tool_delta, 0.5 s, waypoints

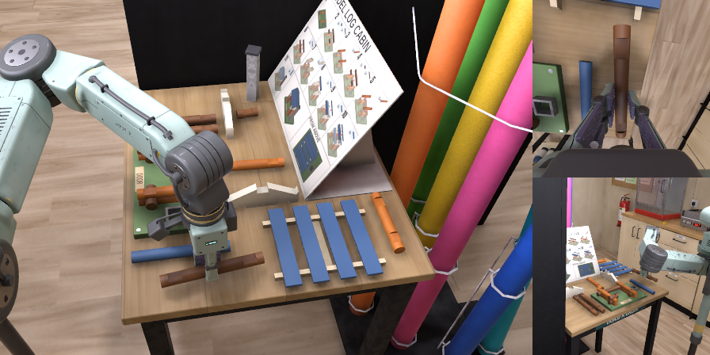R -72 715 467, 1 100 0, 30 0 -96, 20. Base. Camera 773, 2 73 69, 100 -3 0

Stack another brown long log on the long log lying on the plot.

R509402467500499434480 B500500500
